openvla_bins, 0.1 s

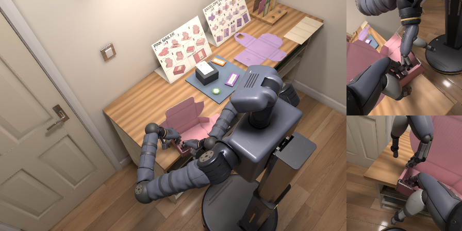R 85 225 1474, -17 73 66, -58 -61 53, 96, tips 15 -13 123, 21 104 125, 4 107 125, -12 105 122, -28 102 104. L -2 163 1448, 1 61 79, -89 37 -27, 33, tips 15 -23 124, 21 -71 125, 4 -70 125, -13 -71 121, -27 -73 109. Base. Camera 2184, -11 -57 -82

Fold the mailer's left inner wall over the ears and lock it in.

128 128 128 128 128 128 255 128 128 128 128 128 128 128 128 128 128 128 128 128 128 128 129 131 131 128 128 128 87 128 128 128 128 128 128 128 128 128 128 128 128 128 128 128 128 128 128
